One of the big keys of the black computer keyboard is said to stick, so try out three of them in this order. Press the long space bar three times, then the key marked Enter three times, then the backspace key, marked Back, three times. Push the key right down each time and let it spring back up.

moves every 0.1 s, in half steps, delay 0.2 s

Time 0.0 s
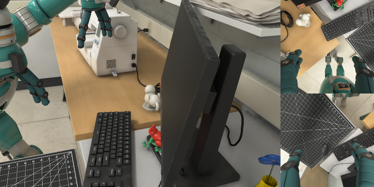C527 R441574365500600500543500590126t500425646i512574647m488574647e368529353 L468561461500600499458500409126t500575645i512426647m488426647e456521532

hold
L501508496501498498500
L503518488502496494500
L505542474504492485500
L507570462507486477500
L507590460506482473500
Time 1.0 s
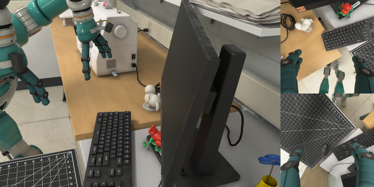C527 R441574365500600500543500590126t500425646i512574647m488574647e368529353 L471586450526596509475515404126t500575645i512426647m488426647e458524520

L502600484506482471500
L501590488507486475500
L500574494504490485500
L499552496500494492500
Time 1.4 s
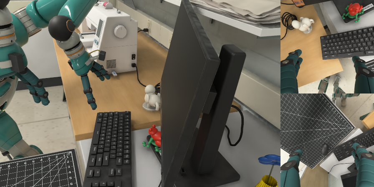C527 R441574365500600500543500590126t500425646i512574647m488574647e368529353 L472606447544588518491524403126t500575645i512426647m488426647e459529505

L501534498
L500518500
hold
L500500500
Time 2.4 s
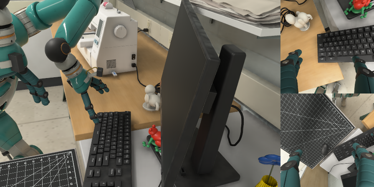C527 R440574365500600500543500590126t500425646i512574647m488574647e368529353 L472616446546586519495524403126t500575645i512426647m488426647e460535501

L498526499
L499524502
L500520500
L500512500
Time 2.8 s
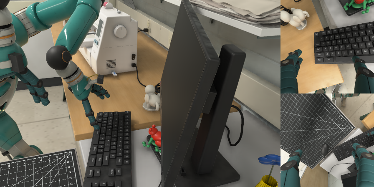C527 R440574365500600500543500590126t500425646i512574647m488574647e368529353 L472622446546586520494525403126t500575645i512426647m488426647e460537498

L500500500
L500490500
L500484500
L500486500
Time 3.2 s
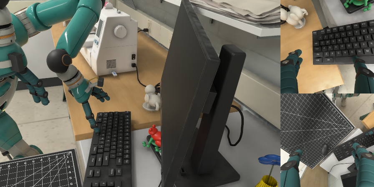C527 R440574365500600500543500590126t500425646i512574647m488574647e368529353 L472623446546587519494525403126t500575645i512426647m488426647e461537499

L500498500
L500514500
L500520500
L500514500
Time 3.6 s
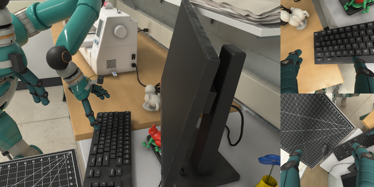C527 R440574365500600500543500590126t500425646i512574647m488574647e368529353 L472621445546586520494525403126t500575646i512426647m488426647e461537498

L500500500
L500490500
L500484500
L500486500
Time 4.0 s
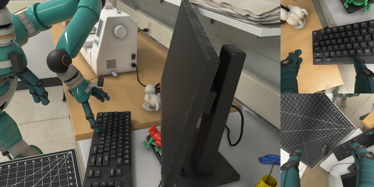C527 R440574365500600500543500590126t500425646i512574647m488574647e368529353 L472623445546587519494525403126t500575645i512426647m488426647e461538499

L500498500
L500514500
L500520500
L500514500
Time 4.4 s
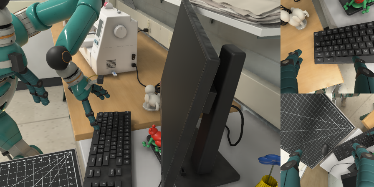C527 R440574365500600500543500590126t500425646i512574647m488574647e368529353 L472621445546586520494525403126t500575645i512426647m488426647e461538499

L500500500
L499490502
L502482494
L504480485
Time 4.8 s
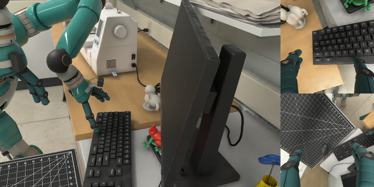C527 R440574365500600500543500590126t500425646i512574647m488574647e368529353 L472623445546586519494525403126t500575645i512426647m488426647e461538498

L513480460e487492473
L524484432
L529488415
L530494409
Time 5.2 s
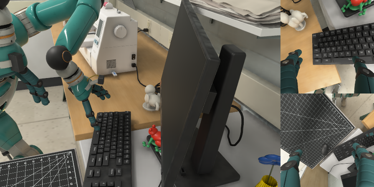C527 R440574365500600500543500590126t500425646i512574647m488574647e368529353 L474618440546586520494525403126t500575645i512426647m488426647e458537493

L529500413498500499500
L525504420
L520508437
L513508460
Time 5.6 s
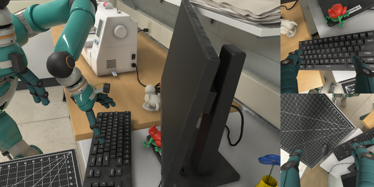C527 R441574365500600500543500590126t500425646i512574647m488574647e368529353 L481617421546587520494525403126t500575645i512426647m488426647e453545478

L507508481
L504502493
L501500498
hold
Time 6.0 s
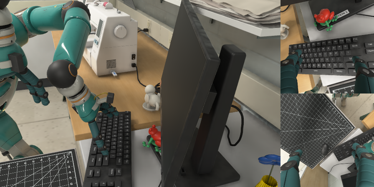C527 R441574365500600500543500590126t500425646i512574647m488574647e368529353 L483619413546587520494525403126t500575645i512426647m488426647e450548473

hold
L500508500
L500522500
L499526502
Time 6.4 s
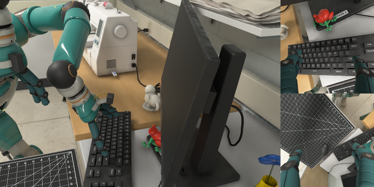C527 R440574365500600500543500590126t500425646i512574647m488574647e368529353 L483619413546587519494525403126t500575645i512426647m488426647e451548473

L499516502
L500500500
L500490500
L500484500
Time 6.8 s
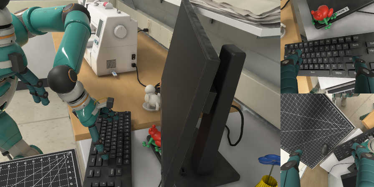C527 R440574365500600500543500590126t500425646i512574647m488574647e368529353 L483622413546587519494524403126t500575645i512426647m488426647e451550473

L500486500
L500500500
L500514500
L500520500
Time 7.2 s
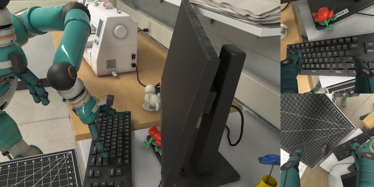C527 R440574365500600500543500590126t500425646i512574647m488574647e368529353 L483620413546587519494525403126t500575645i512426647m488426647e451549473

L500514500
L500500500
L499490502
L500484500
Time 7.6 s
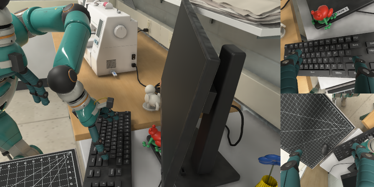C527 R440574365500600500543500590126t500425646i512574647m488574647e368529353 L483622413546587519494524403126t500575645i512426647m488426647e451550473

L500486500
L500500500
L500514500
L500520500
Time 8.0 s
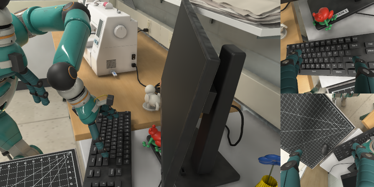C527 R440574365500600500543500590126t500425646i512574647m488574647e368529353 L483620413546587519494525403126t500575645i512426647m488426647e451549473

L502514501
L500500500
L500490500
L504482499
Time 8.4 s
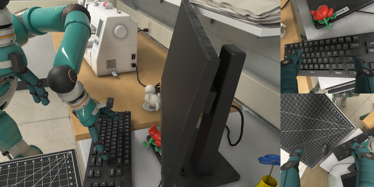C527 R440574365500600500543500590126t500425646i512574647m488574647e368529353 L483622413546587519494524403126t500575645i512426647m488426647e451550473

L508476500
L523478498
L546486492
L546498492
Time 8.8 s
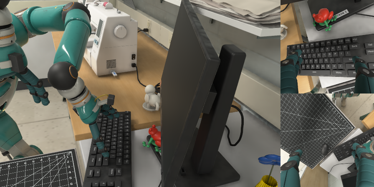C527 R440574365500600500543500590126t500425646i512574647m488574647e368529353 L484618413546587519494525403126t500575645i512426647m488426647e451549474

L531506494
L515508498
hold
hold
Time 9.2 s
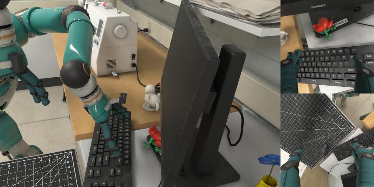C527 R441574365500600500543500590126t500425646i512574647m488574647e368529353 L492618412546587520494525403126t500575645i512426647m488426647e450552472

hold
L500514500
L500526500
L500524500
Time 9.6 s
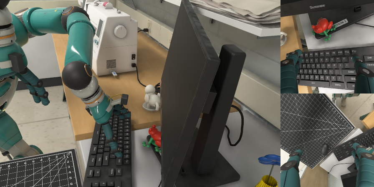C527 R440574365500600500543500590126t500425646i512574647m488574647e368529353 L493619412546587519494525403126t500575645i512426647m488426647e450552472

hold
L499498502501500498500
L499488502
L500484500
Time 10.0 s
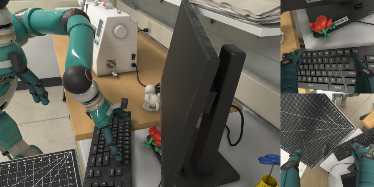C527 R440574365500600500543500590126t500425646i512574647m488574647e368529353 L493622412546587519494524403126t500575645i512426647m488426647e451553472

L500488500
L500506500
L500520500
L500520500
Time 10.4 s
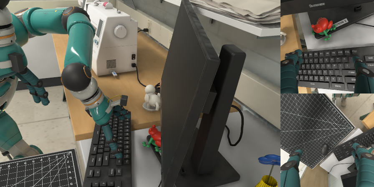C527 R440574365500600500543500590126t500425646i512574647m488574647e368529353 L492619412547586519494525403126t500575645i512426647m488426647e451552472

hold
L500498500
L500488500
L500484500502500501500
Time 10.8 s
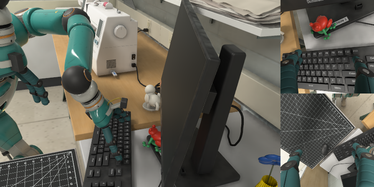C527 R440574365500600500543500590126t500425646i512574647m488574647e368529353 L492622412547586519494524403126t500575646i512426647m488426647e451553472

L500488500
L500506500
L500520500
L500518500
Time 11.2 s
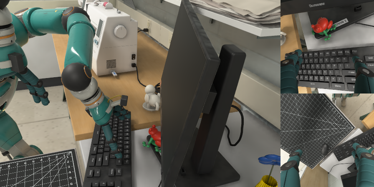C527 R440574365500600500543500590126t500425646i512574647m488574647e368529353 L492619412547586519494525403126t500575646i512426647m488426647e451553472

L500506500
L500498500
L500488500
L500480500
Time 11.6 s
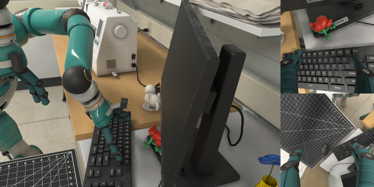C527 R440574365500600500543500590126t500425646i512574647m488574647e368529353 L492622412547586519494524403126t500575646i512426647m488426647e451554472

L500478500
hold
hold
hold
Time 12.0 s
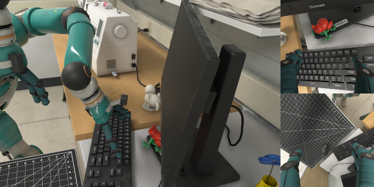C527 R440574365500600500543500590126t500425646i512574647m488574647e368529353 L492618412547586519494525403126t500575646i512426647m488426647e451552472

L499476502
L496448505
L487420515e500444523
L475408528e500428535
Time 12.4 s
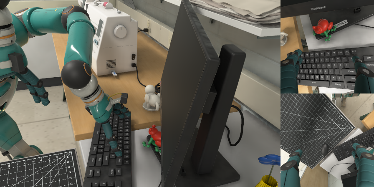C527 R441574365500600500543500590126t500425646i512574647m488574647e368529353 L492615412547586519494525403126t500575646i512426647m488426647e450549473

L461408543e503422549
L452422553
L458446546
L472472532
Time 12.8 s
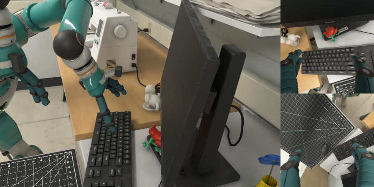C527 R440574365500600500543500590126t500425646i512574647m488574647e368529353 L487598418547586519494524403126t500575646i512426647m488426647e451537480

L487490515
hold
L500500500
hold
